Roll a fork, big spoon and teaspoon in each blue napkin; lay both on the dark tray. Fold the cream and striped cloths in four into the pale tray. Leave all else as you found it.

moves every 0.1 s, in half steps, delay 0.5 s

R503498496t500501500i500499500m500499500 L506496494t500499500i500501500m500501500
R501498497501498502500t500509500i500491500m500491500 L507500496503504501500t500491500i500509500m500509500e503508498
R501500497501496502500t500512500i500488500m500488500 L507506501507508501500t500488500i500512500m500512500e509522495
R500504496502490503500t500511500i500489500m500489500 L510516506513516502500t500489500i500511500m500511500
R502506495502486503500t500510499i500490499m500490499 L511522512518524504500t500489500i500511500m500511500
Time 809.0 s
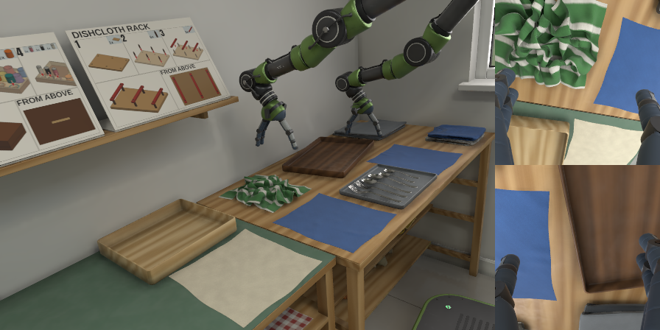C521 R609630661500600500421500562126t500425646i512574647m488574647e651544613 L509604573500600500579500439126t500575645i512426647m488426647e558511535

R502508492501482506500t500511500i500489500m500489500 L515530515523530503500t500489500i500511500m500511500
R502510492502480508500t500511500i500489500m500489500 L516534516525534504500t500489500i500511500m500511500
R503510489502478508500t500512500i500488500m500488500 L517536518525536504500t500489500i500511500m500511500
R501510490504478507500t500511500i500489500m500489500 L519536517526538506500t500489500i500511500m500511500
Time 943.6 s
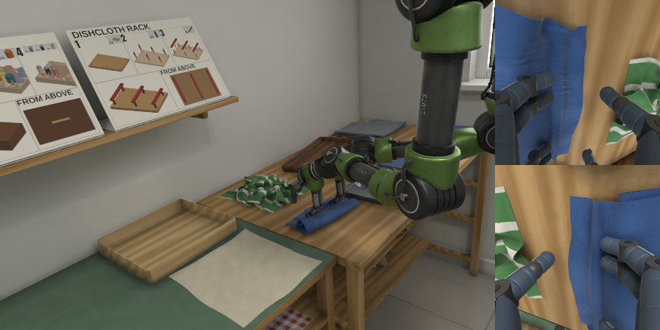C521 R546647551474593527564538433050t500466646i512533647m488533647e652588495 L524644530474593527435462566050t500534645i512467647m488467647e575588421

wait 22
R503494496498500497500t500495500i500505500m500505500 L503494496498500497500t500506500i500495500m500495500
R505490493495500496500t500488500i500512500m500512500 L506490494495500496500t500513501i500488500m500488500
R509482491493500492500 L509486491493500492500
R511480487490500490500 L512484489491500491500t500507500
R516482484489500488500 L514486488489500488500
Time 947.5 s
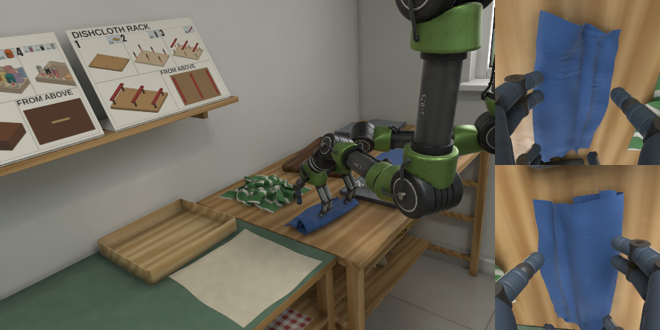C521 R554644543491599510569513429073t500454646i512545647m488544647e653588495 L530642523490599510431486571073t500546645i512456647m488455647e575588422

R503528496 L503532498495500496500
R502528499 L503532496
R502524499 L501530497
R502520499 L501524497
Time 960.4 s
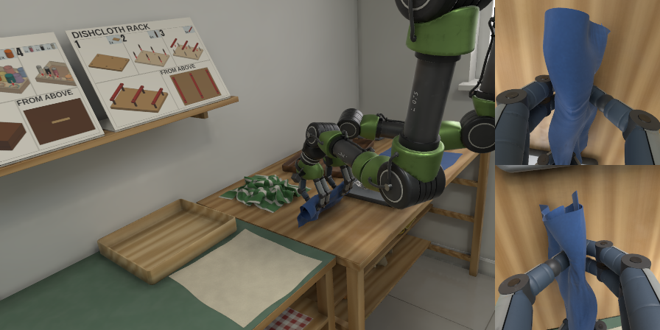C521 R557639540509599491569487429005t500487645i512509646m488510647e644587499 L533639520509599491431513571016t500516645i512485647m488482647e571586432

hold
hold
hold
hold
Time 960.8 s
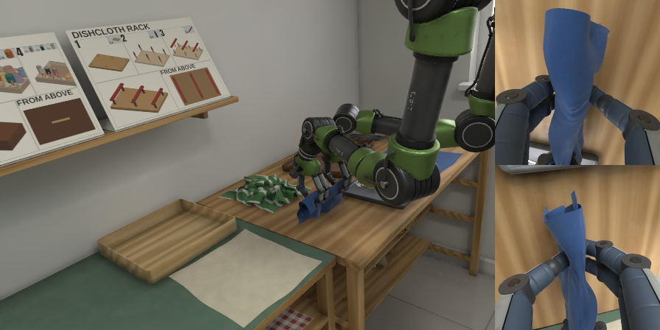C521 R557636540512599488569483429005t500487645i512509646m488510647e641587500 L532636521512599488432517571016t500516645i512485647m488482647e570586434

hold
hold
hold
hold
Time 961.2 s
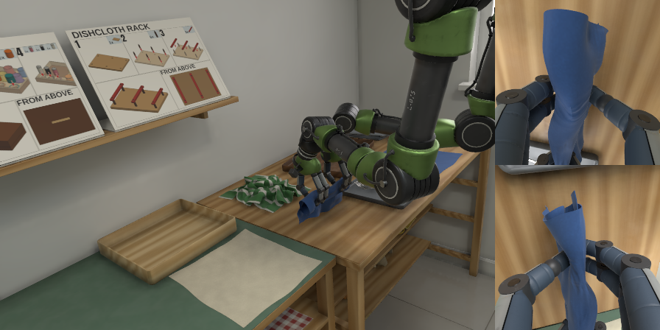C521 R557636540512598488569483429005t500487645i512509646m488510647e641587500 L532636521512599488432517571016t500516645i512485647m488482647e569586435

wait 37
R498494501 L500492500
R497486504500498500500 L498486501500498500500
R495478507 L496476505
R493470508501496502500 L494470506500496500500
R490466510 L492464507
R488462511504496503500 L492462507501496502500
R488460511503496501500 L492460507501496502500
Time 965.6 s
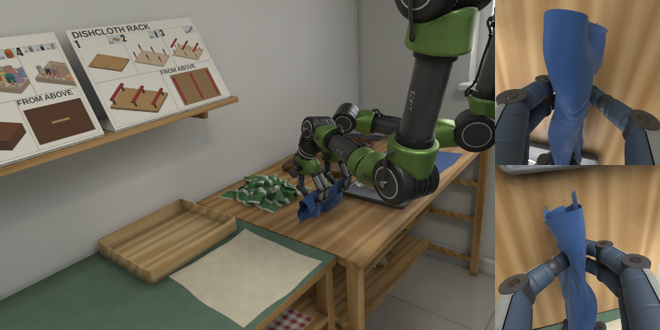C521 R557636540512598488569483429005t500487645i512509646m488510647e641587500 L532636521512599488432517571016t500516645i512485647m488482647e569586435

R488460511503496501500 L491460509501496502500
R489460513501496502500 L491458509503496501500
R489460513501496502500 L491460509503496501500
R491462512501496502500 L493462508503496501500
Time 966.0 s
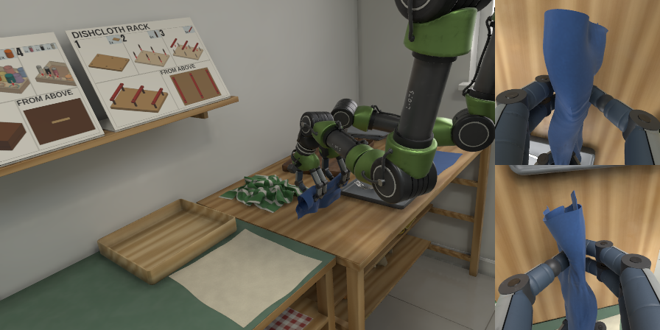C521 R555632542512599488570483430005t500487645i512509646m488510647e639586501 L531632522512599488430517570016t500516645i512485647m488482647e569585437

R490464510503496501500 L492464507500496500500
R490470508501496502500 L494468506500496500500
R494476506 L496474505
R497484504501498502500
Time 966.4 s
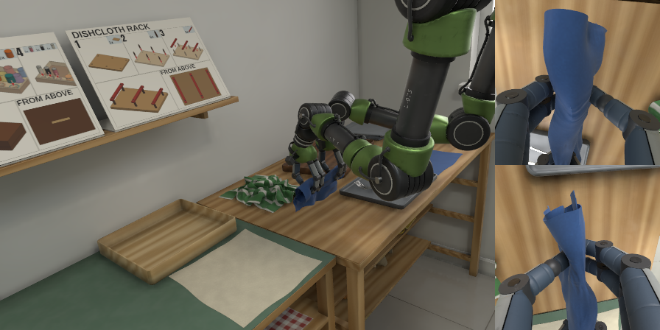C521 R553626544511599489571484432005t500487645i512509646m488510647e636585502 L530626523511599489429516568016t500516645i512485647m488482647e568585439

L500490500
hold
hold
hold
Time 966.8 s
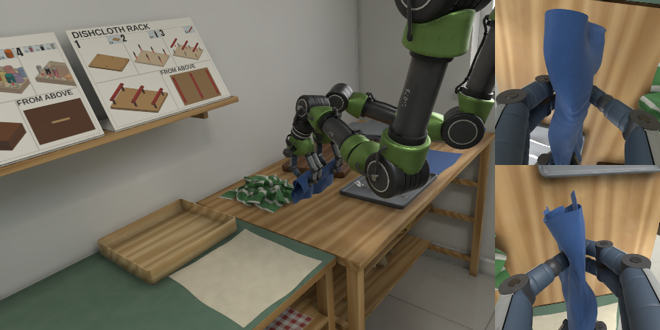C521 R551620546511599490573485433005t500487645i512509646m488510647e634585504 L528620525511599490427515567016t500516645i512485647m488482647e567584441

hold
hold
hold
hold
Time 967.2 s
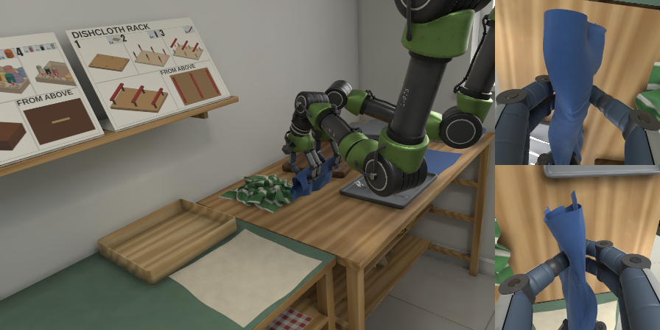C521 R551618547510599491574486434005t500487645i512509646m488510647e633585504 L528618525511599491427515566016t500516645i512485647m488482647e566584442

hold
B500499500
B500497500
B501495501
B501494501
B502493501
B502492501
B502491501
B501490502
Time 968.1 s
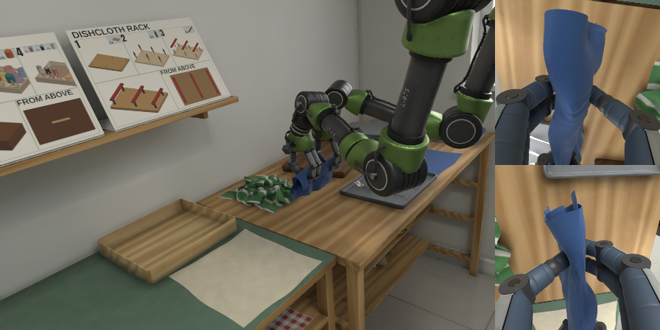C521 R551618547511599491574486434005t500487645i512509646m488510647e633585505 L528618526511599491427515566016t500516645i512485647m488482647e567584442

B501490502
B502490502
B502489501
B502489501
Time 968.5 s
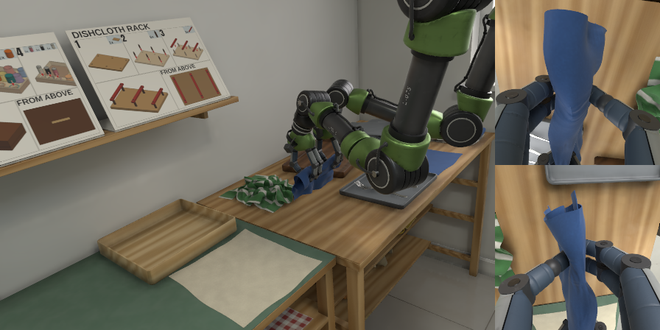C521 R552618549510599491574486434005t500487645i512509646m488510647e635585507 L530618528511599491426515566016t500516645i512485647m488482647e568584444

B502490501
B502491502
B502491502
B501492501
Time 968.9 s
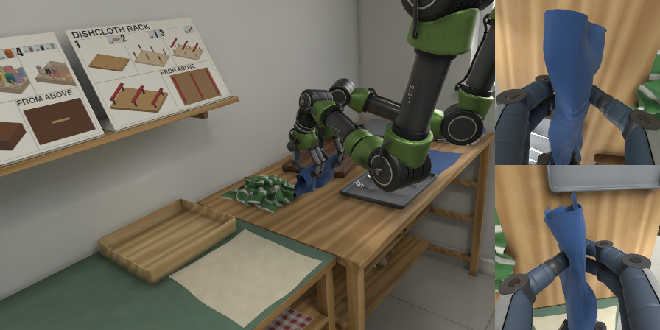C521 R554618552510599491574486435005t500487645i512509646m488510647e637585510 L532618531511599491426515566016t500516645i512485647m488482647e571584447

B501493501
B501495501
B501496501
hold
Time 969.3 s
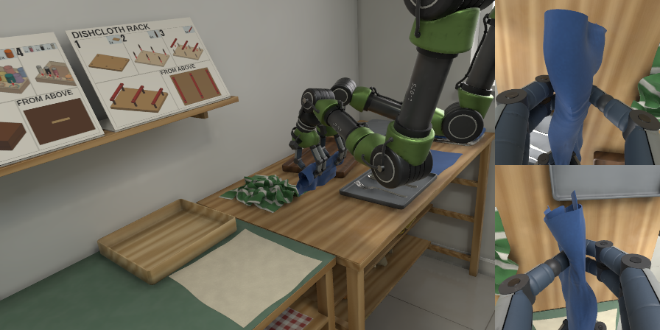C521 R556618556511599491575486435005t500487645i512509646m488510647e639585514 L534618534511599491426515565016t500516645i512485647m488482647e573584451

B500499500
B500499500
R501498497 B500497500
B501496500
